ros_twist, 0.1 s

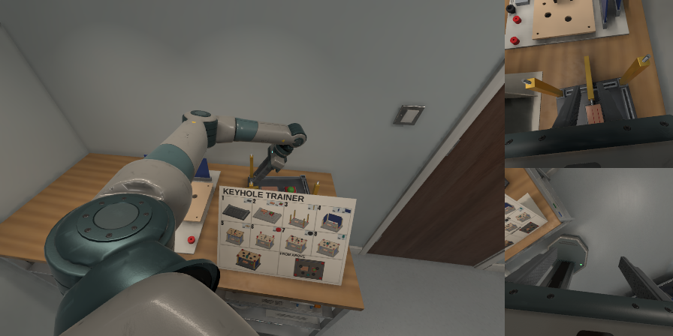R 467 -234 502, 0 0 -100, 0 -100 0, 128. L 550 513 119, -38 38 -85, 71 70 0, 34. Base. Head 47 41. Camera 113 63 722, 51 56 -66, 74 -68 0

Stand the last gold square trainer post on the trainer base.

right_twist: {linear: {x: 0.000, y: 0.000, z: 0.000}, angular: {x: 0.00, y: 0.00, z: 0.00}}
right_gripper: {position: 0.128}
left_twist: {linear: {x: -0.002, y: 0.003, z: -0.049}, angular: {x: 0.18, y: 0.18, z: -0.04}}
left_gripper: {position: 0.034}
cmd_vel: {linear: {x: 0.000, y: 0.000}, angular: {z: 0.00}}
head: {pan: 0.00, tilt: 0.00}
